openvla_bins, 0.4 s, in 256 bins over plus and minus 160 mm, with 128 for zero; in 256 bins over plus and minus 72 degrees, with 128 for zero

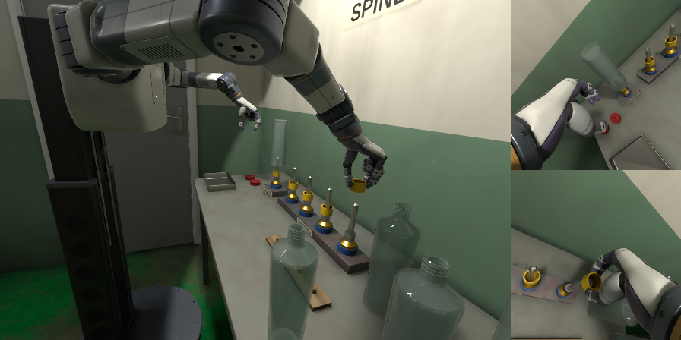R 275 33 608, -2 96 30, 99 -2 12, 31, tips 16 21 124, 24 67 125, 7 66 125, -10 43 56, -22 42 51. L -31 -201 1085, -4 95 30, -99 0 -15, 44, tips 16 -17 124, 24 -76 125, 6 -77 125, -10 -40 66, -21 -39 59. Base. Camera 1166, 4 -95 -30

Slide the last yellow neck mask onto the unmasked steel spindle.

130 150 137 128 127 128 41 128 128 128 128 128 128 127 127 128 128 128 128 128 128 128 128 128 128 128 128 128 118 128 128 128 128 128 128 128 128 128 128 128 128 128 128 128 128 128 128
